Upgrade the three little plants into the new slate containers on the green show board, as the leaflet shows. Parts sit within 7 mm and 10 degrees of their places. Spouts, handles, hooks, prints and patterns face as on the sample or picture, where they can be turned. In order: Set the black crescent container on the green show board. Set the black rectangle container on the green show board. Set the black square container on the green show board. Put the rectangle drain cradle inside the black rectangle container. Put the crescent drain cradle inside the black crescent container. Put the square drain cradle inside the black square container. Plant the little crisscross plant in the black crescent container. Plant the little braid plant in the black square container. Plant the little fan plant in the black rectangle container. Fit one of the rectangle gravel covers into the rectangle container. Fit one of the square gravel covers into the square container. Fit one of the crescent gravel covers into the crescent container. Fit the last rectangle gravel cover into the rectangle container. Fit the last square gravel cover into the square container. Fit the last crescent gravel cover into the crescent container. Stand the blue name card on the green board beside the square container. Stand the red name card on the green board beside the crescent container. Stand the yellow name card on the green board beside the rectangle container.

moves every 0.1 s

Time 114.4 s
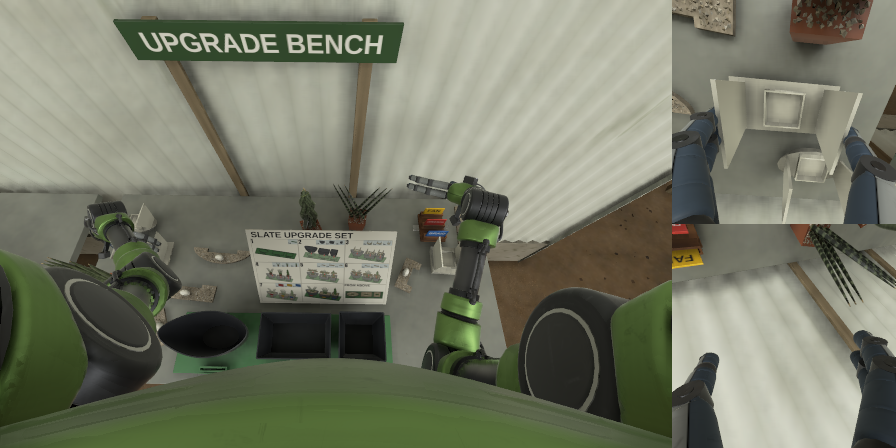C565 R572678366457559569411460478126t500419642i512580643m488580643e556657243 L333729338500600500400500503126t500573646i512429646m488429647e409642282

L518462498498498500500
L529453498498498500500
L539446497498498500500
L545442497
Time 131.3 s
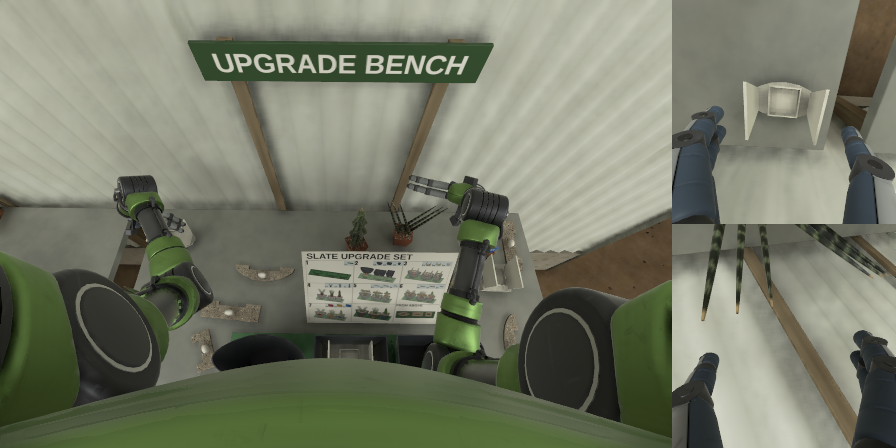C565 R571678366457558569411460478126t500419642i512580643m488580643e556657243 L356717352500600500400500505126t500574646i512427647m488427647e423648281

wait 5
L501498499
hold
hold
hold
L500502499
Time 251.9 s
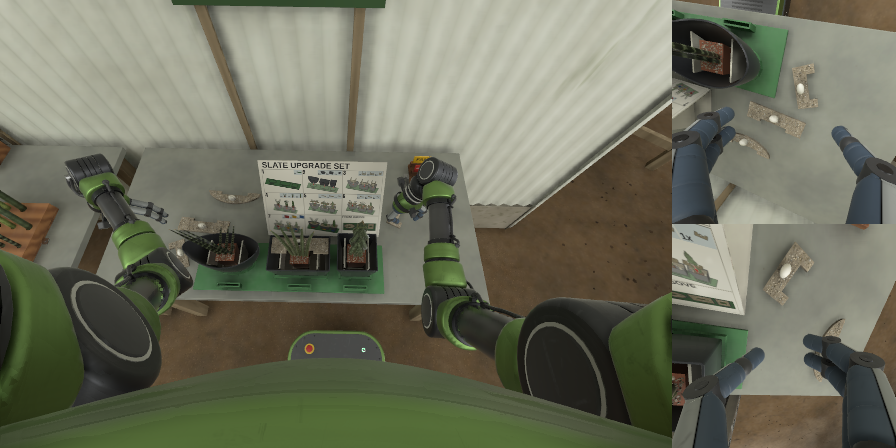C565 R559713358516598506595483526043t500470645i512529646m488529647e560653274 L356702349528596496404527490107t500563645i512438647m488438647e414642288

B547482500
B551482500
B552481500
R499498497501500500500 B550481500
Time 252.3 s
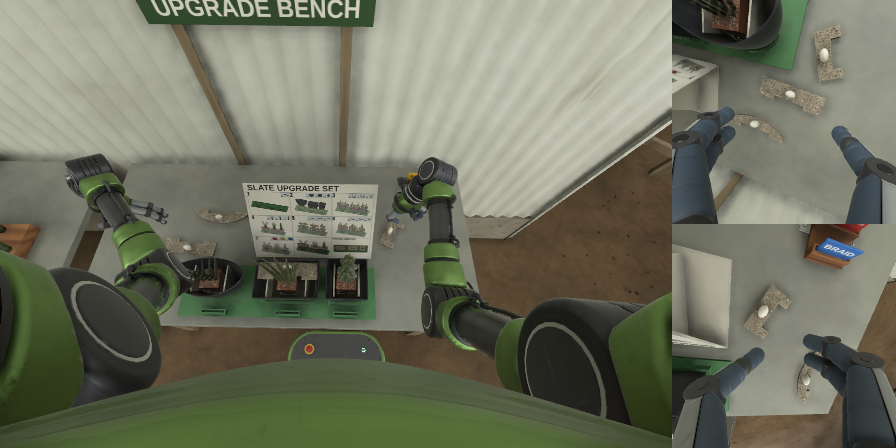C565 R558714356516599506595483527043t500470645i512529646m488529647e559653274 L355702347527596496404527490107t500563645i512438647m488438647e414642288

B546483500
B541485500
B535487500
B526490500
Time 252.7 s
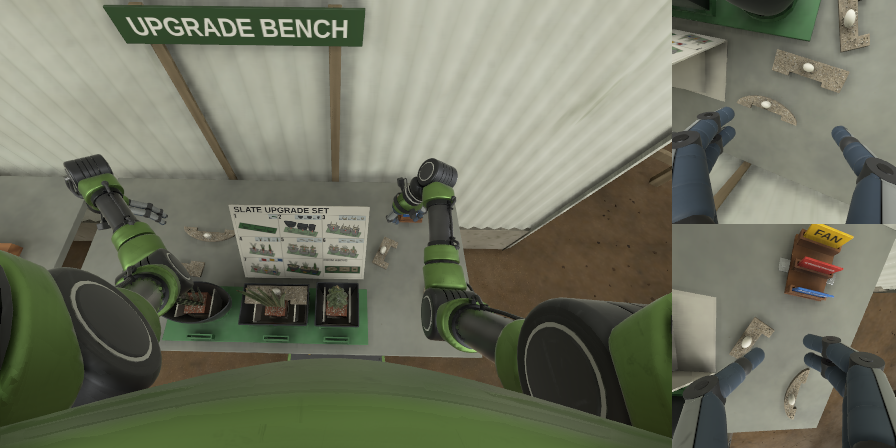C565 R558714355516599506595483526043t500470645i512529646m488529647e558653269 L355702346527596496404527489107t500563645i512438647m488438647e413642284

B516494500
R500498497
hold
hold
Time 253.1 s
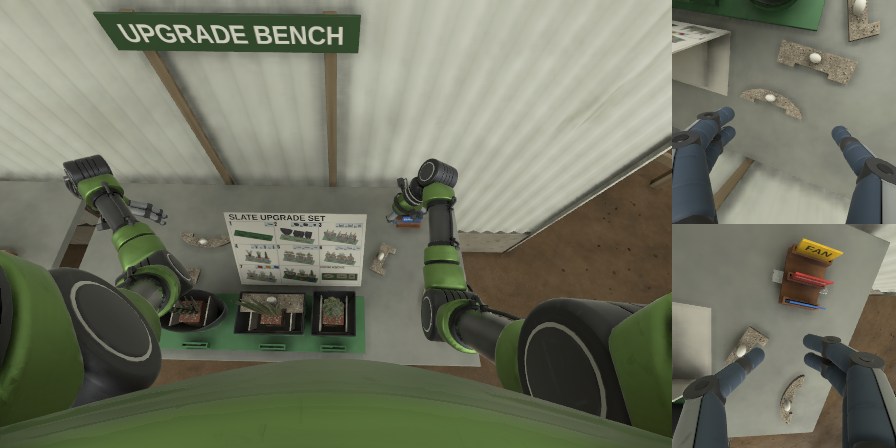C565 R558714355516599506595483526043t500470645i512529646m488529647e558653269 L355702346527596496404527489107t500563645i512438647m488438647e413642283

hold
hold
hold
hold
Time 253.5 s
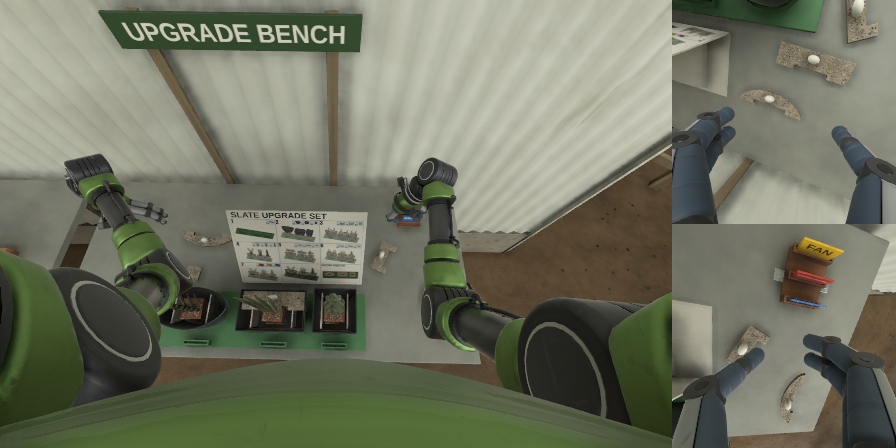C565 R558714357516598506595483526043t500470645i512529646m488529647e559653271 L355702347528596496404527490107t500563645i512438647m488438647e413642286

hold
hold
hold
R499501497500498500500
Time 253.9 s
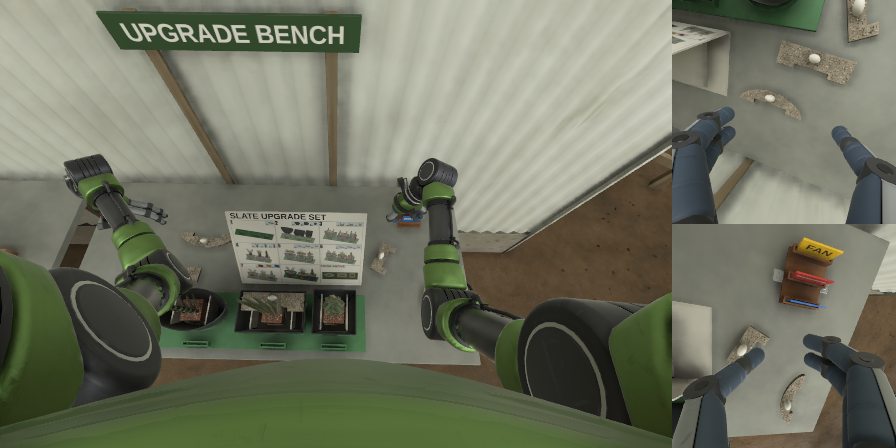C565 R558714356516598506595483526043t500470645i512529646m488529647e559653270 L355702347527596496404527490107t500563645i512438647m488438647e413642285

R497505496499496500500 L501499500
R493511492498491500500
R489517486497487500500
R483524479495480500500
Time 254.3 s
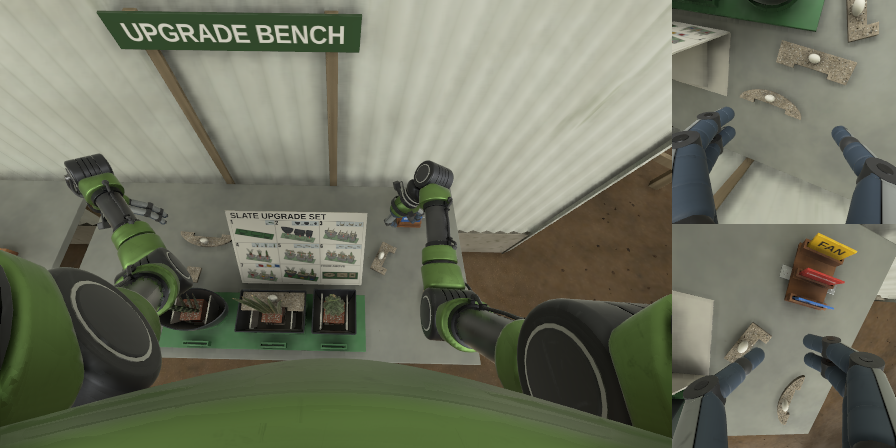C565 R556717354516599506592483535043t500470645i512529646m488529647e558653270 L355702347527596496404527489107t500563645i512438647m488438647e413642285

R478531472494474500500
R475536467493469501500
R474539465492467501500
R476538468492469501500
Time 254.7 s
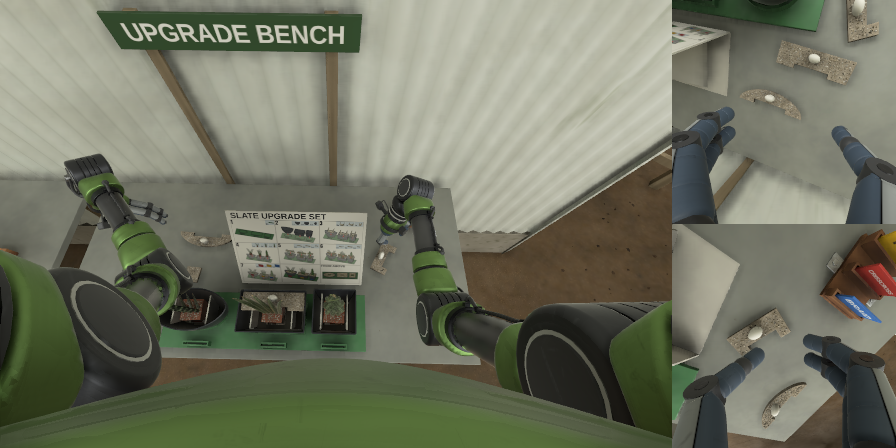C565 R548728344514599503576487564043t500470645i512529646m488529647e556654269 L355702347527596496404527490107t500563645i512438647m488438647e413642285

R480534472493473501500
R488527481495483501500
R495519490
R499510496
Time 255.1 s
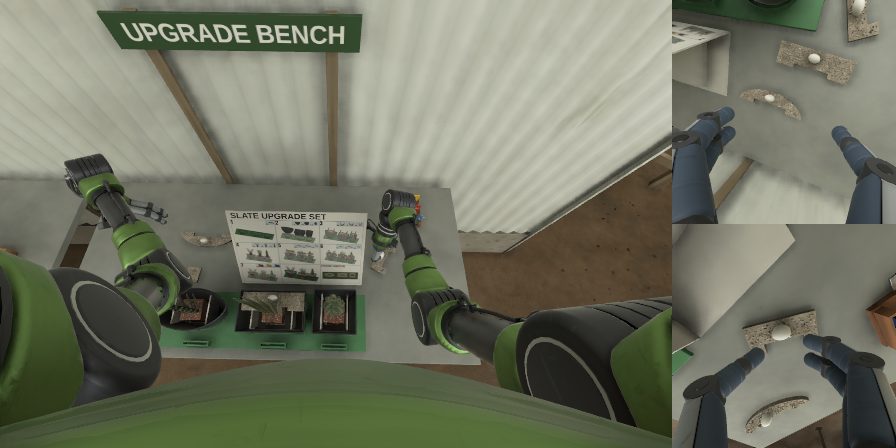C565 R542739337513599500558493581043t500470645i512529646m488529647e554653270 L355702347527596496404527490107t500563645i512438647m488438647e414642285

hold
R501501499500500501500
hold
hold
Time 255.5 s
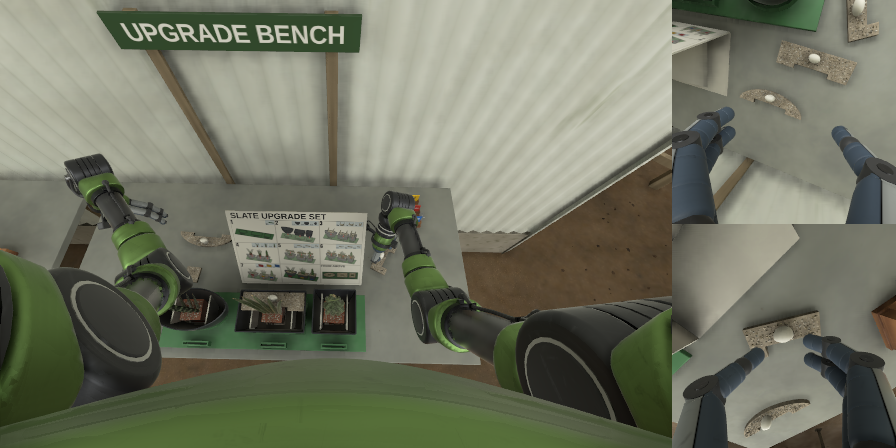C565 R542740337512599500558493581043t500470645i512529646m488529647e554653271 L355702347527596496404527490107t500563645i512438647m488438647e413642285

hold
R501503500
R501508500
R501515500
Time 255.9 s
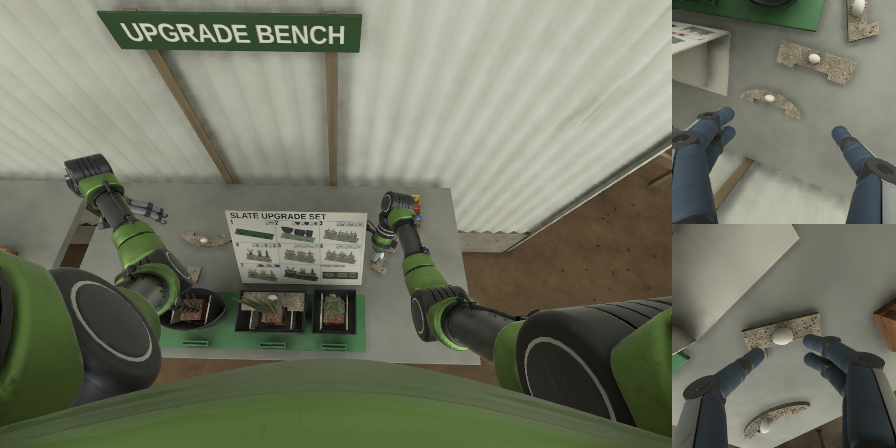C565 R542742337512599500558493581043t500470645i512529646m488529647e554653271 L355702347527596496404527490107t500563645i512438647m488438647e413642285

R500520500
R500521499
R500518499
R501513499
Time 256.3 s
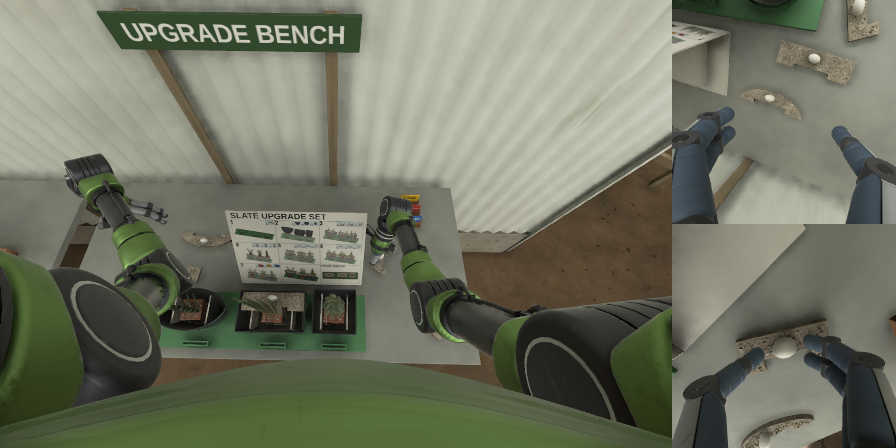C565 R542749337512599499558493581043t500470645i512529646m488529647e553652275 L355702347527596496404527490107t500563645i512438647m488438647e413642285

R501508499
R501504499
R501502499
hold
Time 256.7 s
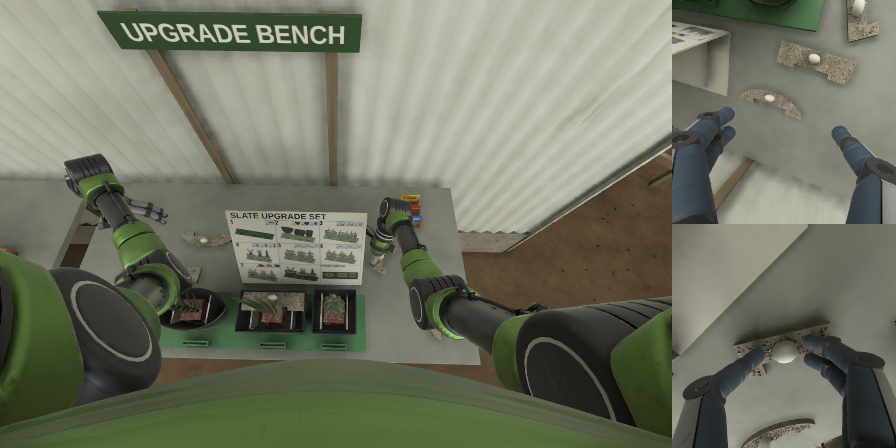C565 R542750337512599499558494581042t500470645i512529646m488529647e553651277 L355702347527596496404527490107t500563645i512438647m488438647e413642286

hold
hold
Rt500504501i500496501m500495500 Lt500491500i500507500m500509500
Lt500487500i500511500m500512500
Ri500496500m500495500 Lt500487500i500511500m500512500
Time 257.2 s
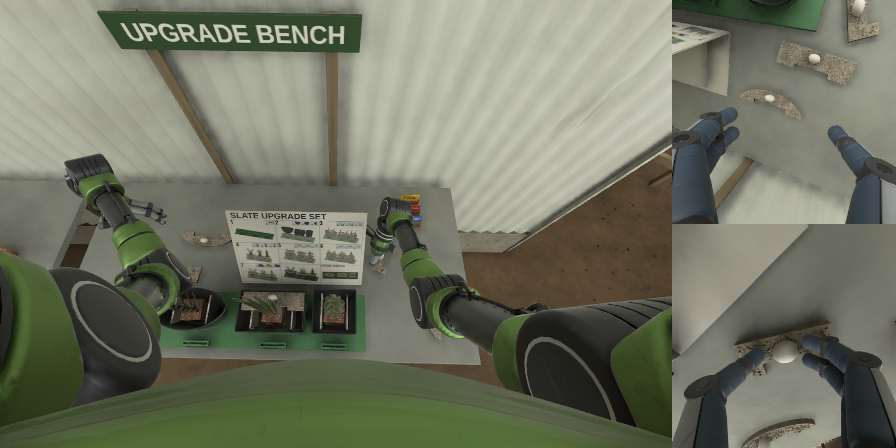C565 R542750337512599499558494581039t500471646i512527647m488526646e553651277 L355702347527596496404527490094t500555645i512444647m488445647e413642286

Rt500505500i500494500m500495500 Lt500488500i500511500m500512500
Rt500506500i500494500m500495500 Lt500488500i500511500m500512500
Ri500495500m500495500 Lt500488500i500511500m500512500
Rt500506500i500495500m500495500 Lt500488500i500511500m500512500
